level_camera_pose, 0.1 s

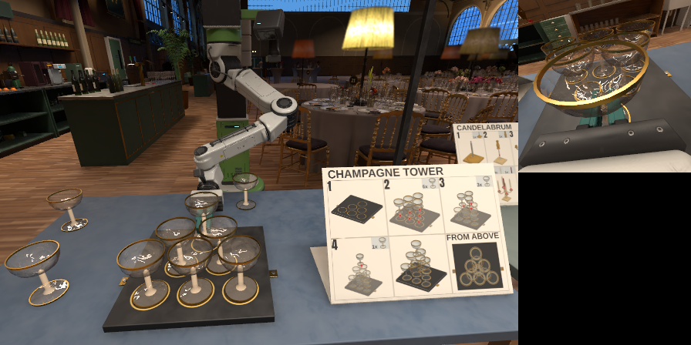R -157 413 599, 5 34 -94, -100 0 -5, 16. Base. Camera 487, 0 38 92, 100 1 0
R461603400505534406400500495016 B500500500

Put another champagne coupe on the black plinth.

R461606397505534406400501495000
